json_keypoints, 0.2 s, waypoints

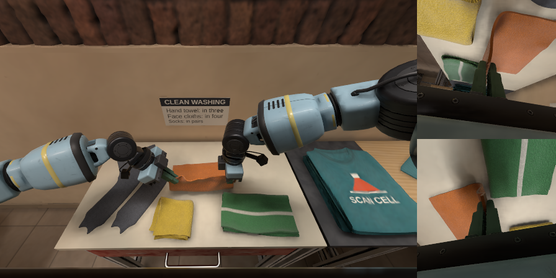R 446 -75 917, 1 0 -100, -100 -1 -1, 3. L 441 118 926, 1 -57 -82, 100 1 1, 4. Base. Head 0 44. Camera 137 0 1412, 72 0 -69, 0 -100 0
{"right": {"points": [445.3, -75.0, 1036.9, 457.4, -75.3, 916.9, 434.5, -75.5, 916.8]}, "left": {"points": [439.9, 186.4, 1024.0, 453.2, 117.9, 925.6, 428.9, 117.7, 925.5]}, "base": [0.0, 0.0, 0.000], "head": [-0.001, 0.767]}

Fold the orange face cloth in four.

{"right": {"points": [474.7, -70.1, 1035.2, 479.4, -69.8, 914.8, 458.8, -70.0, 915.8]}, "left": {"points": [468.8, 191.8, 1018.0, 473.9, 122.5, 919.6, 450.7, 122.3, 921.2]}, "base": [0.0, 0.1, 0.000]}
